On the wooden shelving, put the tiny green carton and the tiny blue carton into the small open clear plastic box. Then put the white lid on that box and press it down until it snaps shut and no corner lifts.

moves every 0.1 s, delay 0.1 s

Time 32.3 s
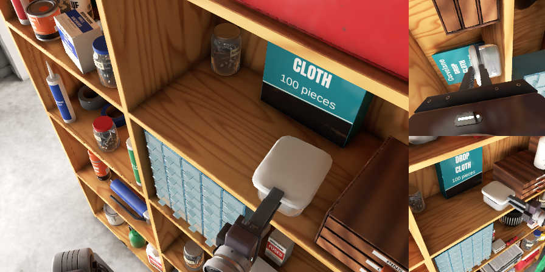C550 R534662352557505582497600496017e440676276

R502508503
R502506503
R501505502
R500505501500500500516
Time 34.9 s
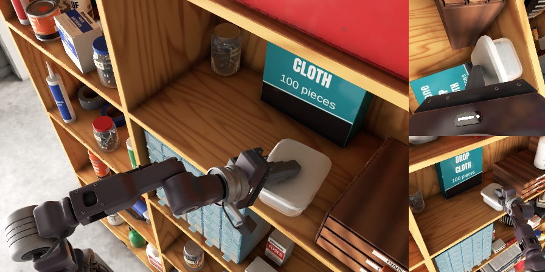C550 R545661368580537547468593481000e431643324

R501509500
R501511500
R501512500
hold
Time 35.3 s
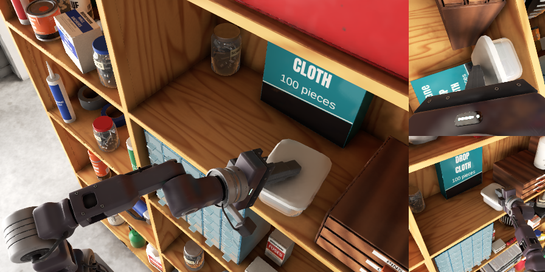C550 R545661368581535547470593482000e431643324

hold
R500499500e501500501
R497487499498500503517e500500502
R485476492e489500498
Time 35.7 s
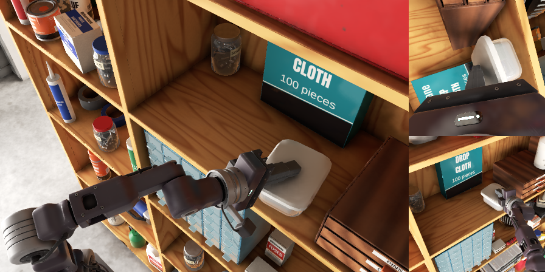C550 R545661368581536547469593482000e431643323

R472472484500500500540e477501491
R461477476e466504481
R457482475500500500540e463507477
R462488479500500500527e468508479
